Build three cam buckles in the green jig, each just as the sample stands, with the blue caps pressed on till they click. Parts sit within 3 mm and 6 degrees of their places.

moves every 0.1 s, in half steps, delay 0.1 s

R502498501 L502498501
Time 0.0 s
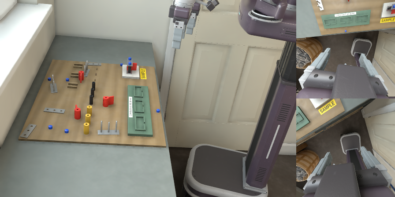C531 R561627621500600500523500597094e594511638 L537609533500600499525501597094e580501554

B502503501
B506509505
B511518510
R499500498 L499502498 B517528515
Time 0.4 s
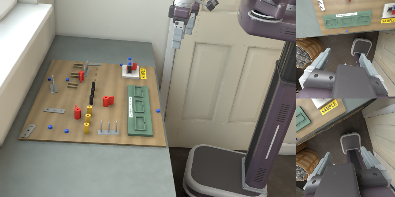C531 R559626618499600500522500597094e592511636 L536609531500600499524501597094e579501551

B522536519
B526543523
B529548526
L501498498 B531552529
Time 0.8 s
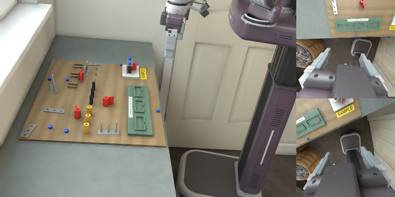C531 R545627598500600500516500599094e579511620 L527609509500600499517501598094e570501535

B533555530
B534557530
B533555529
B531553529
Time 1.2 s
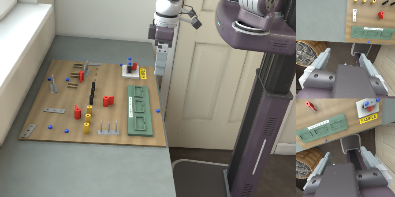C531 R527627568500600500507500600094e559511593 L517609477500600500508500600094e558501508

B529549527
B526543523
B523537520
B517528516
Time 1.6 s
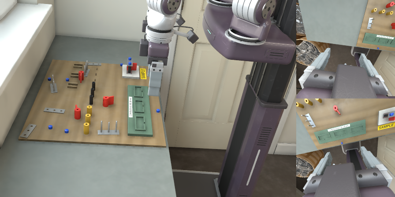C531 R514627540500600500499500600094e543510567 L512609449500600500500500600094e550501482

B512520511
B507511506
hold
hold
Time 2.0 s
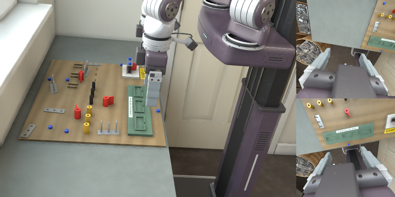C531 R510627530500600500496500600094e537510556 L510609439500600500497500600094e547501471

hold
hold
hold
hold
